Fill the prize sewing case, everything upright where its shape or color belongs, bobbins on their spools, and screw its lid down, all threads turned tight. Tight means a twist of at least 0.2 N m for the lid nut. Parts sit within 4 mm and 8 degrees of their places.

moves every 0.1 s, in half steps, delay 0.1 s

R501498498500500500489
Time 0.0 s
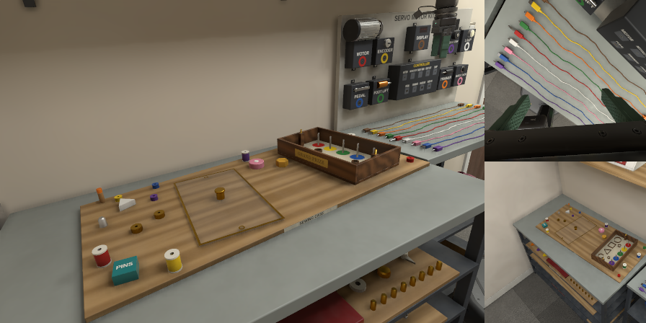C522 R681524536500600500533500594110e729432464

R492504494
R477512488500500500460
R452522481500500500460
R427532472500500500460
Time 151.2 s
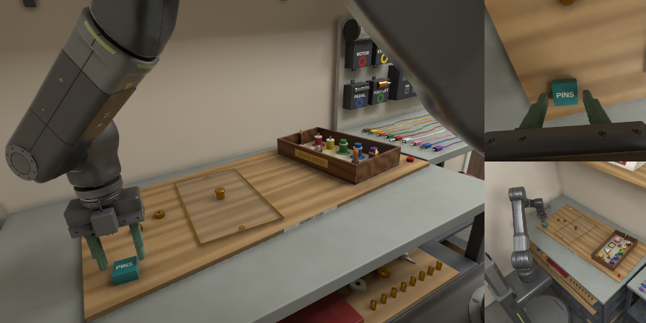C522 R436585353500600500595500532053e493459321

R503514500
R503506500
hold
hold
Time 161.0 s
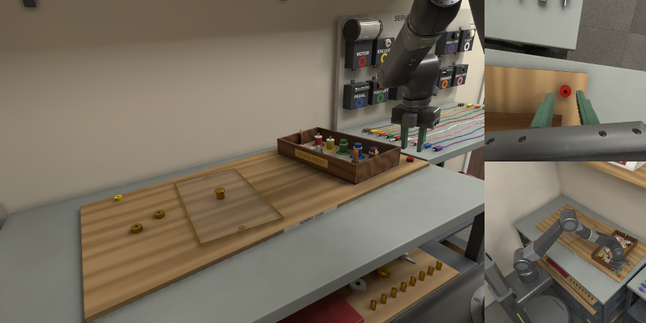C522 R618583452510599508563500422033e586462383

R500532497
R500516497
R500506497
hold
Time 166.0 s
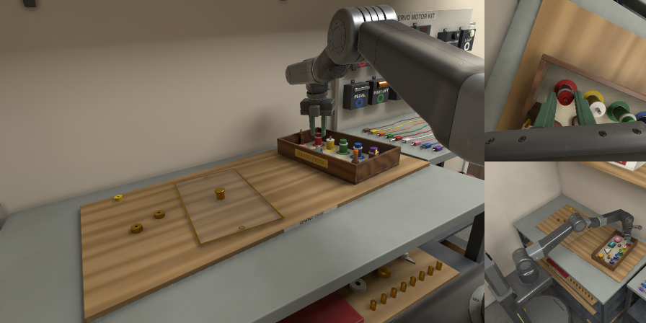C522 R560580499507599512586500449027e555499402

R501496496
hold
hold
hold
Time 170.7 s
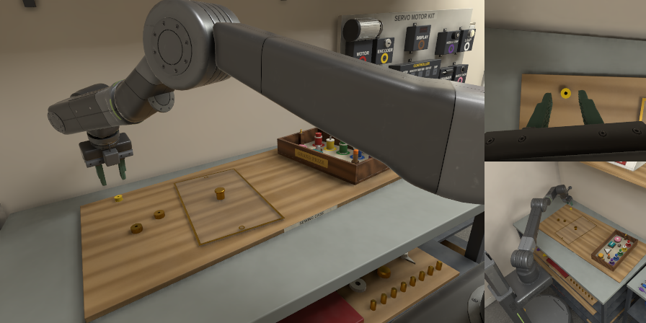C522 R401576426478593530580500559040e483497351

R502508501500500500493
R500524503
R502544501
R501554498
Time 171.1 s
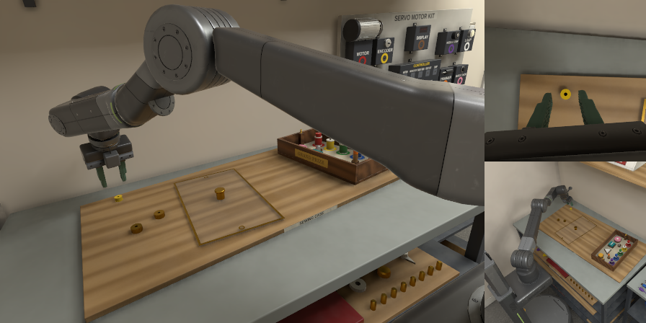C522 R401578427478593530580500559040e482499351

R501548498
R503532500
R503516500
R503506500
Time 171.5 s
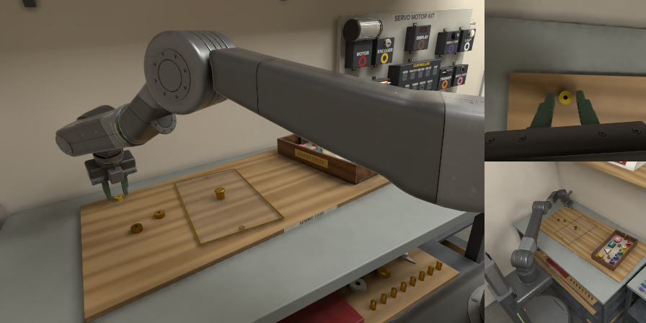C522 R401588427478593530580500559033e481505352

hold
hold
R504496498500500500480
hold
hold
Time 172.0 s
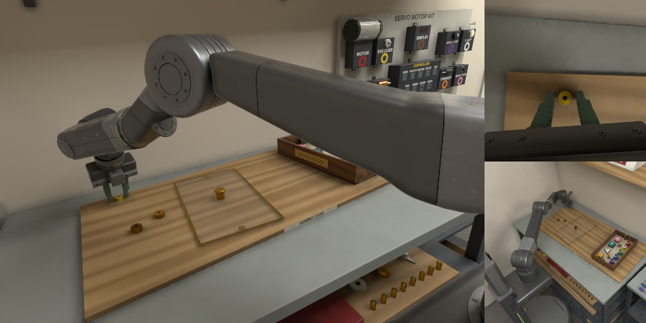C522 R401590427478593530581500559033e481506352

hold
hold
hold
hold
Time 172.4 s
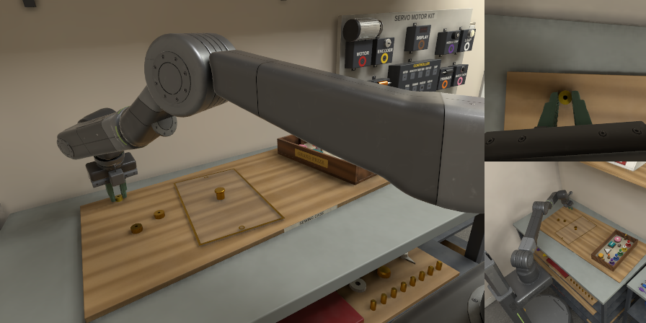C522 R401590427478593529581500559020e481506352

hold
R504486501
R512474504
R536470511
R564474521
R592478533
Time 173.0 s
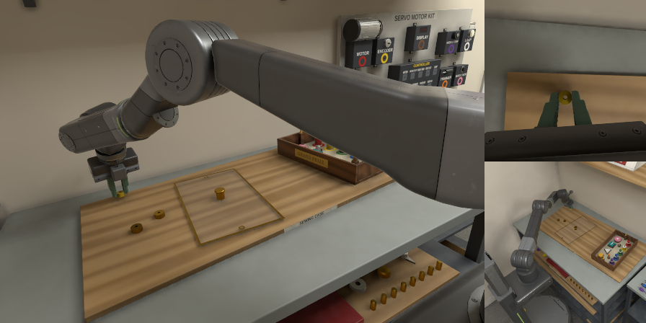C522 R404586428478593530580500559019e483500353

R609482541500500500500
R615484542
R614486540
R614488540
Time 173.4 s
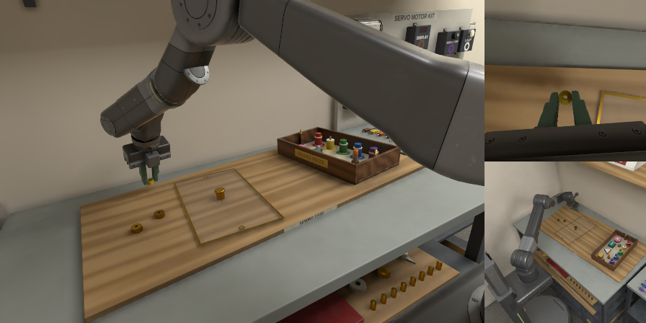C522 R426582436478593530580500560019e494483358

R616486541
R615486542
R615486542
R613488541
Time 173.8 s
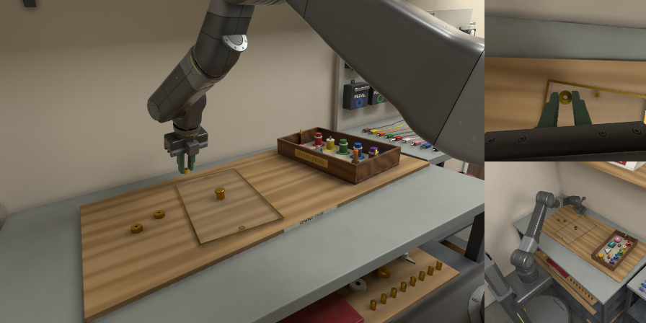C522 R451579445478593530580500560019e506472364

R615486542
R615486542
R614488540
R613488541
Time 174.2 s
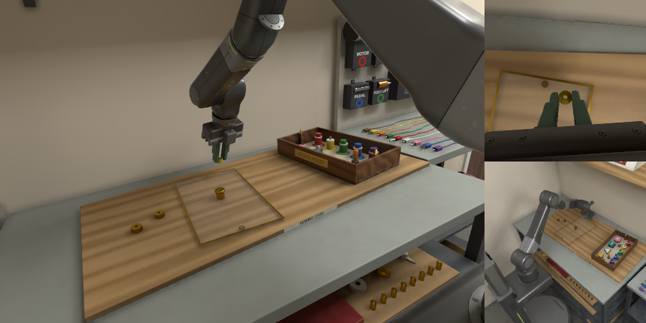C522 R476577454478593530580500560019e519466369

R613488541
R613486541
R614486540
R613488541
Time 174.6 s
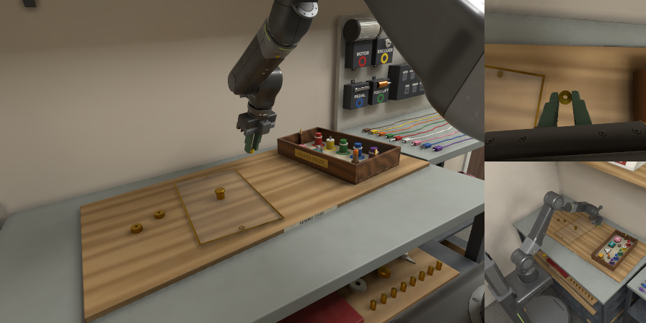C522 R500575463478593530580500560019e532462375

R613488541
R613486541
R613486541
R613488541
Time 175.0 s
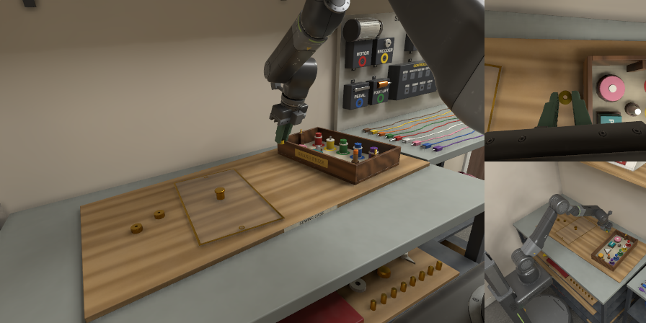C522 R525572472478593529580500560019e546462380

R611488540
R611488540
R610490539
R596498534
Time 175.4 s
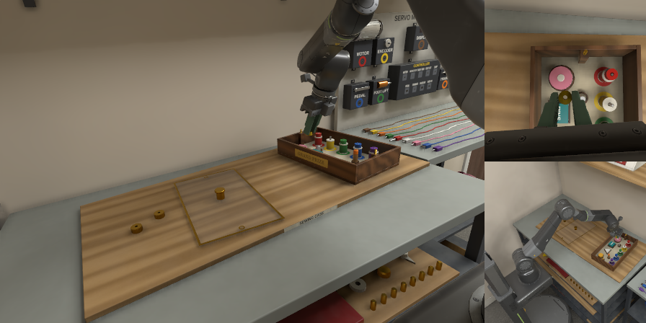C522 R550570481478593529580500560019e559464385

R576508527
R546516515
R519522504
R503514500
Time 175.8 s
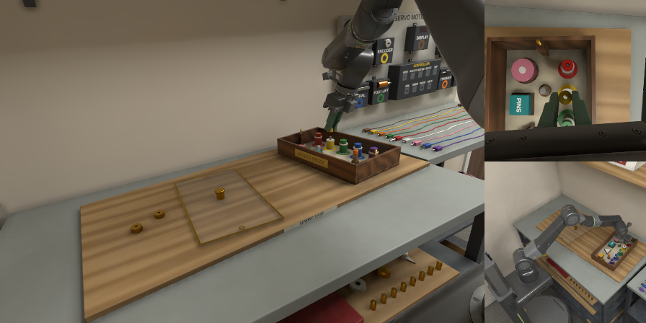C522 R567572487478593529580501560019e568469390

hold
hold
R500498497
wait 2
R498498496
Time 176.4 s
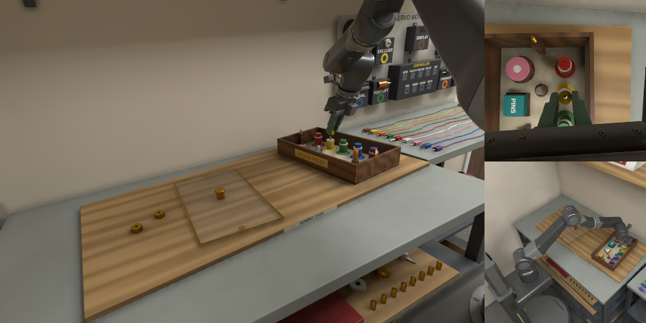C522 R568574487478593529580500559019e568471391

R496498495
hold
hold
hold
R498506499
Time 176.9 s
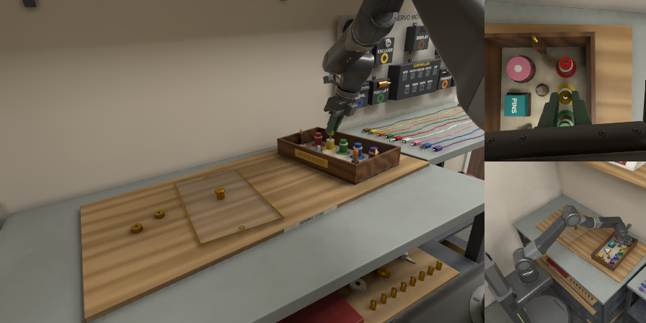C522 R567574487478593529580500559019e568470390

R497514498
R498518496
R500518497
R500520497
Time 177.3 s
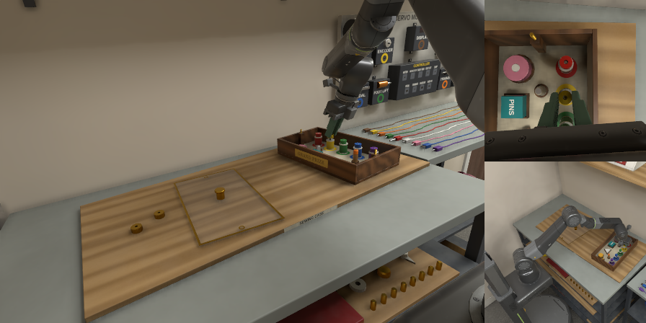C522 R567577487478593530580500559020e568472391

R500524497
R500520497
R500518497
R500510497
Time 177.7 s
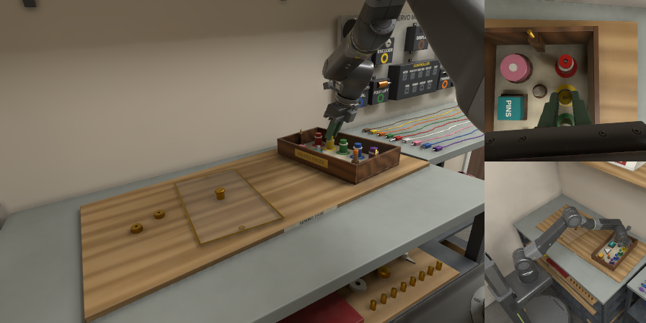C522 R567579487478593530580500559020e568473392

R500500497498500499510
R500498497498500499507
hold
hold
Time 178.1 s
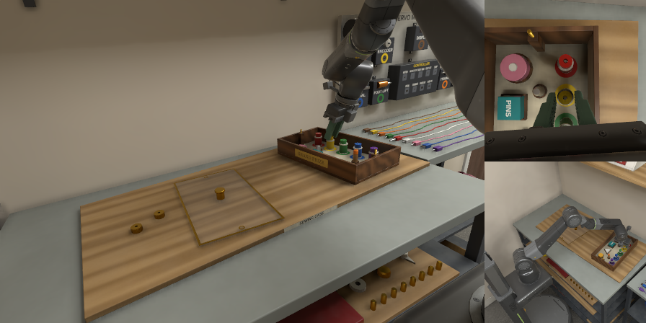C522 R567579487478593530580500559030e568473392

hold
hold
hold
hold
R498480496
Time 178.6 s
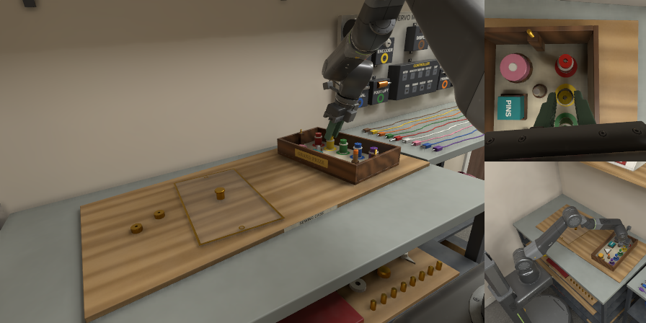C522 R567579487478593530580500559027e568473392

R496462495
R487454488500500500503
R473456479498500499508
R452468461495500497500
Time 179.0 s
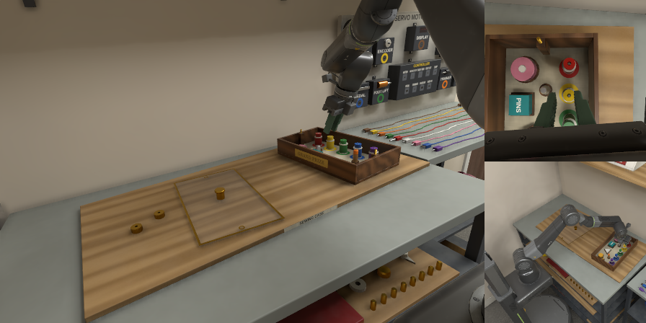C522 R565572485478593529580500559027e567469390

R433482445493500495512
R417492434492500494500
R409498428492500494500
R406504425490498493500
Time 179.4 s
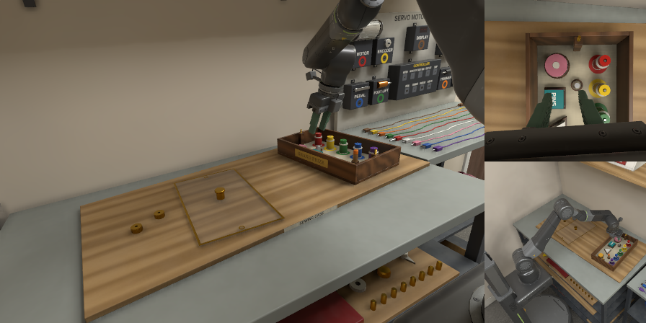C522 R550568474482595524581500559040e559461383

R407504424490500493500
R407504424490500493500
R407502424490500493500
R407504427492500494500
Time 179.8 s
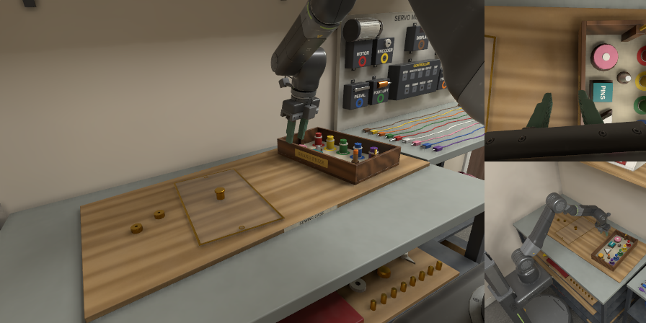C522 R529569458487598518580500560040e547456375

R407504427492500494500
R407504424490500493500
R407502424490500493500
R407502427492500494500
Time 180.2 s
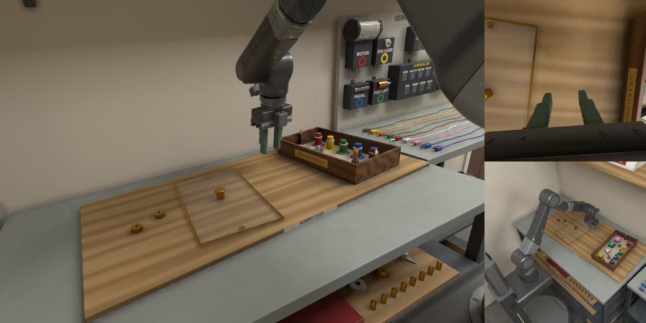C522 R508570442492599511581500559040e535453368

R409502428492498494500
R409504425490498493500
R410506426490500493500
R417508434491500496500
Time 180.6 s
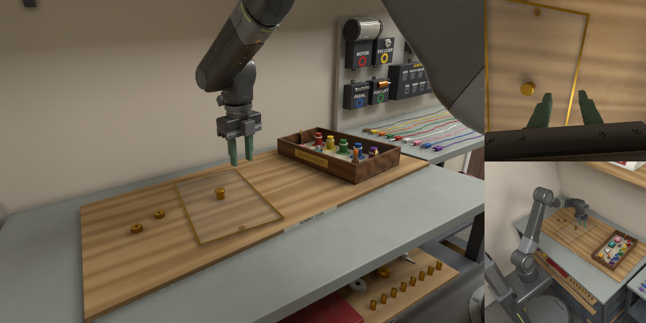C522 R488571426497600505580499560040e524454360

R432512444492500497500
R457518464
R481520482498500499500
R496512492
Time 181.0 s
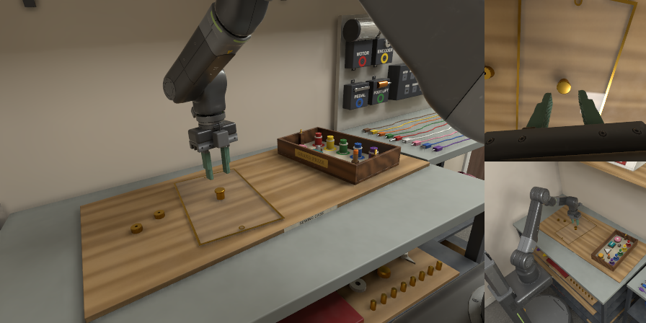C522 R475575417500600501580500560040e514457356

R501502498
hold
hold
hold
hold
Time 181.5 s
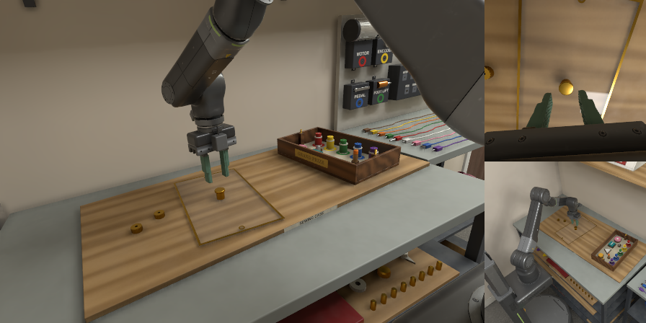C522 R474576416500600500580500560040e513458356

R504498501
hold
hold
hold
R503508500
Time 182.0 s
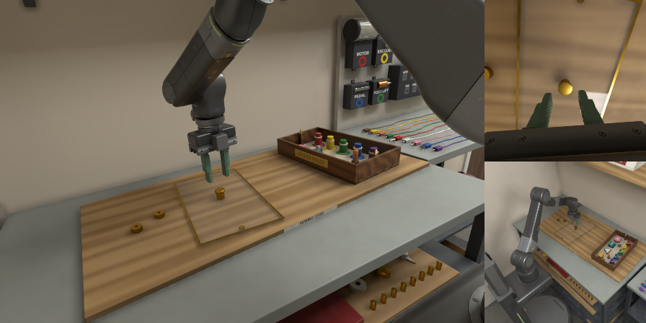C522 R474576417500600500580500560040e513458356

R503522500
R503540500
R503550500
R504542498
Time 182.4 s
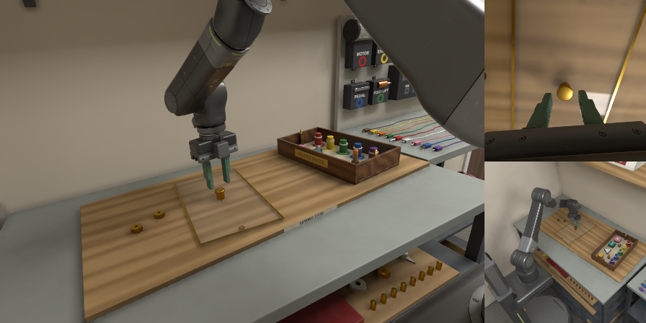C522 R475582417500600500580500560040e512461358

R504528498
R503514500
R500506500
R501502498
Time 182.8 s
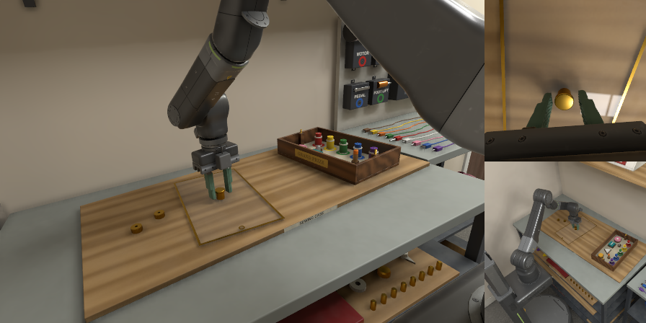C522 R475588417500600500580500560040e510464360

hold
hold
R503498500500500500481
hold
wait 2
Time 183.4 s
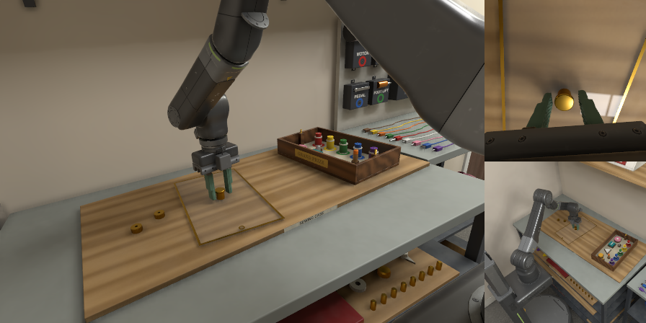C522 R475589417500600500580500560040e510465360

hold
hold
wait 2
R503480500
R506462502
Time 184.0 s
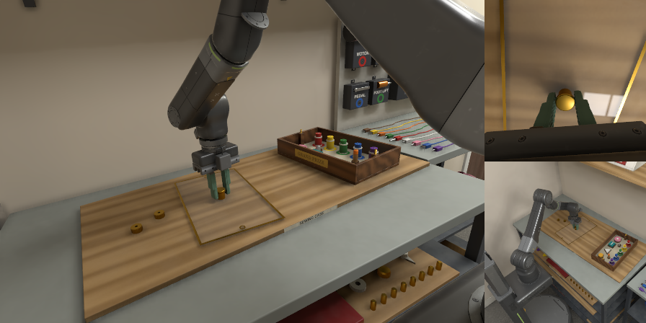C522 R475588417500600500580500560027e510465360

R519450511
R538448520500498500500
R560456533499496502500
R578464546500496500500
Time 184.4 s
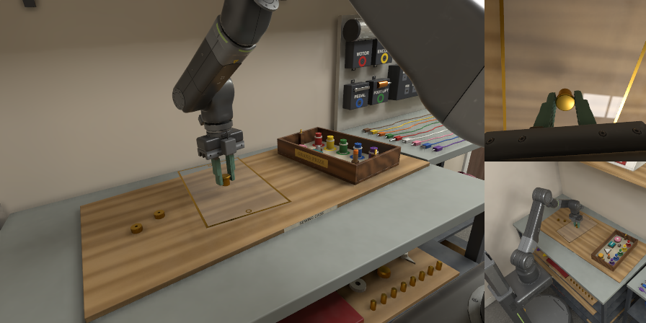C522 R480579420500600500579500561027e514460359

R593472556500496500500
R600474559500496500500
R605476560500494500500
R605474560
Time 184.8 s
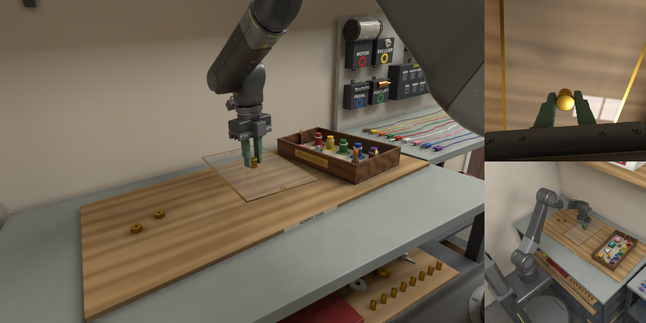C522 R501573432500600499577500564027e526456364

R605474560503496500500
R605476560501494498500
R605478560500494500500
R604478562500494500500
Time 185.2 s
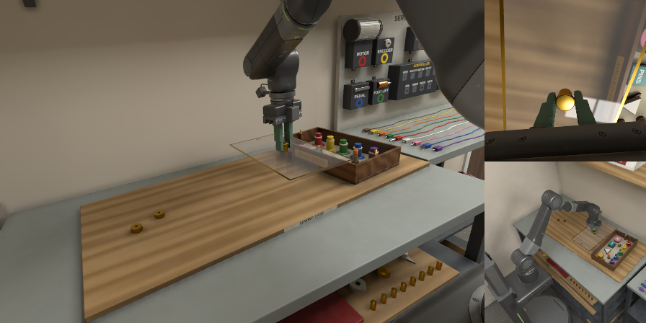C522 R524569445500600500574500567027e538455371

R603476559
R603476559500496500500
R603478559500494500500
R599482558503494500500
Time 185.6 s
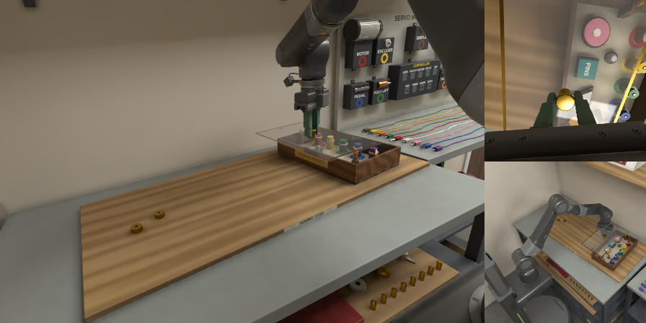C522 R547564458500600499571501570027e550458378

R584492548503496500500
R563506535
R535518520500498500500
R513524507
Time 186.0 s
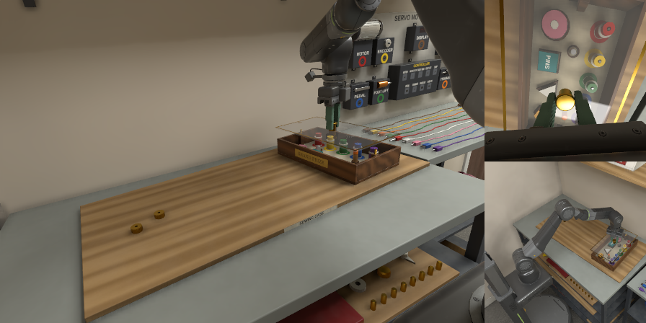C522 R564565468500600500569500572027e559463384

R503514500501500498500
hold
hold
hold
hold
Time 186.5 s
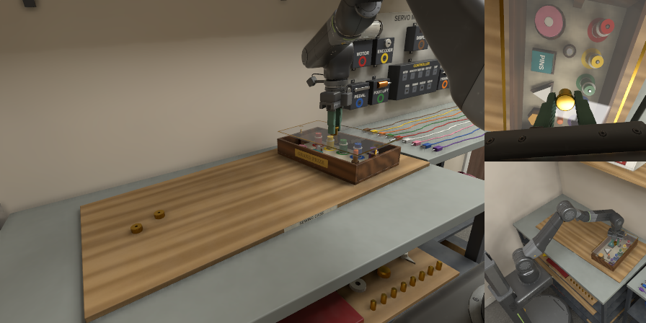C522 R565568468500600500569500572027e560466386

R498494496
R496494495
hold
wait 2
R500502497
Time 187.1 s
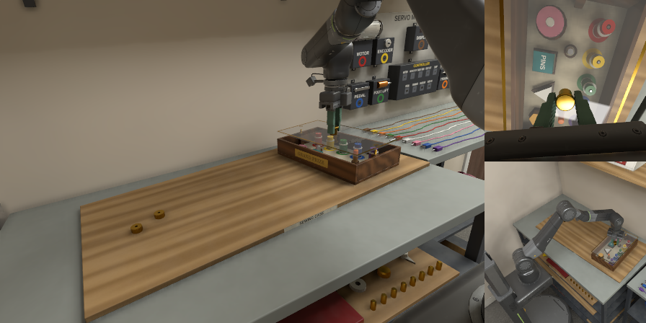C522 R564568468500600500569500572027e560465386

R497508498
R497510498
R500510497
R500512497
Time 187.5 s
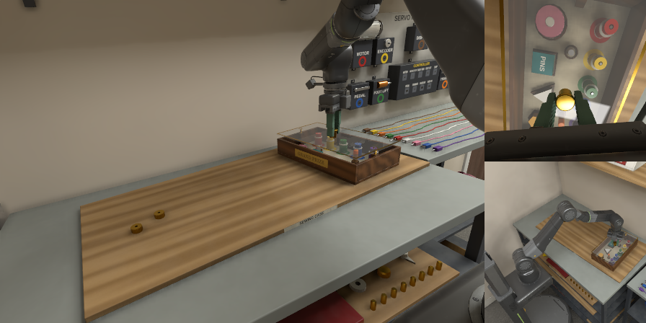C522 R564570468500600500569500572027e559466387

R500514497
R500508497
R500502497
hold
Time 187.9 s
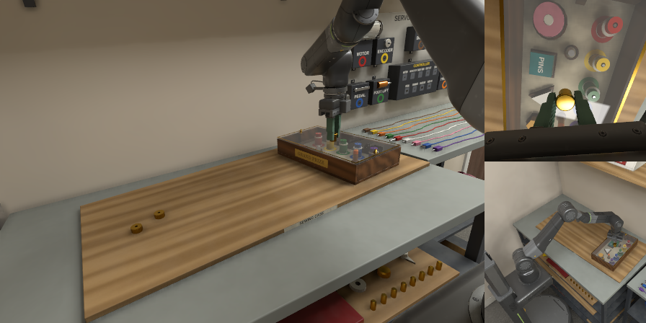C522 R564573468500600500569500572027e559468388

R500496497
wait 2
R499496487
R500496476
R500496468
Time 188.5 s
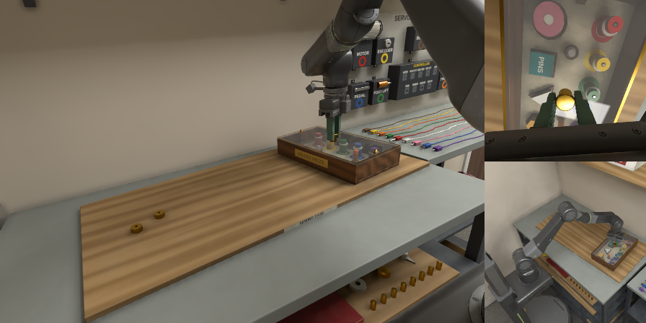C522 R564574468500600500569500572027e559467387

R499496460
R499496460
R500496463
R500496466
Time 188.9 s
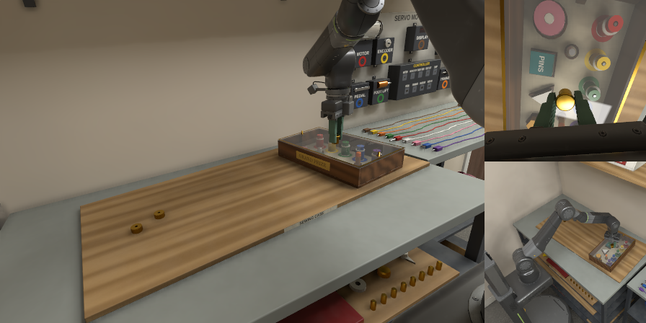C522 R564573462500600501569499572027e559462384

R499496470
R498496482
R497498493497500500510
R498498499497500500507
